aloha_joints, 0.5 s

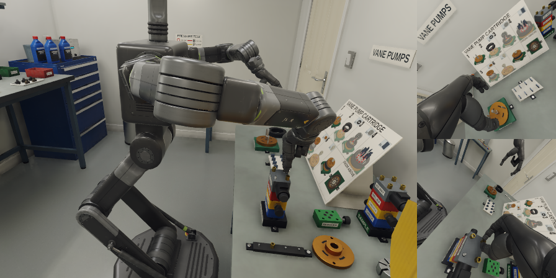R joints 109 61 -118 102 128 -54 -61, 423 -233 172, 0 -1 -100, 9 100 -1, 0, tips 15 37 124, 16 58 125, 7 44 63, -10 42 56, -22 41 51. L joints 93 58 -81 132 61 -85 73, 413 190 246, 0 0 -100, -100 2 0, 72, tips 15 -3 125, 23 -90 126, 6 -91 126, -10 -40 66, -22 -39 59. Torso joints 316. Base. Camera 245 -865 530, -7 91 -41, 99 9 4
[1.617, 1.012, -1.420, 2.301, 1.072, -1.491, 1.269, 0.76, 0.015, -0.003, 0.125, 0.023, -0.090, 0.126, 0.006, -0.091, 0.126, -0.010, -0.040, 0.066, -0.022, -0.039, 0.059, 1.897, 1.069, -2.054, 1.782, 2.229, -0.944, -1.057, 0.00, 0.015, 0.037, 0.124, 0.016, 0.058, 0.125, 0.007, 0.044, 0.063, -0.010, 0.042, 0.056, -0.022, 0.041, 0.051, 0.316, 0.000, 0.000, 0.000]

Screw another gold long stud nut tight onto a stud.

[1.620, 1.011, -1.419, 2.302, 1.075, -1.494, 1.269, 0.76, 0.015, -0.002, 0.125, 0.023, -0.091, 0.126, 0.006, -0.091, 0.126, -0.010, -0.040, 0.066, -0.021, -0.039, 0.059, 2.092, 1.171, -2.260, 2.107, 1.463, -0.649, 0.238, 0.00, 0.017, 0.047, 0.121, 0.018, 0.047, 0.122, 0.007, 0.045, 0.062, -0.010, 0.042, 0.056, -0.021, 0.041, 0.052, 0.316, 0.000, 0.000, 0.000]
